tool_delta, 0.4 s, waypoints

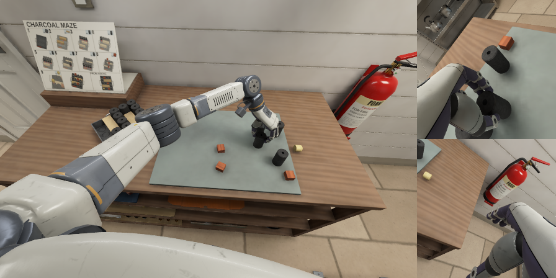R 569 337 121, 0 100 0, 21 0 98, 96, tips 15 -12 123, 21 106 124, 4 106 125, -13 107 122, -28 104 102. L 215 526 421, 0 100 0, -89 0 46, 33, tips 16 -21 124, 23 -70 126, 6 -69 125, -10 -41 62, -21 -39 56. Base. Head 12 52. Camera 599, 0 79 61, 100 0 0

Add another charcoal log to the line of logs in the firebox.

R500500500 L516531440500500500485t501479495i498513497m500511496r500499496l500499497 B500500500
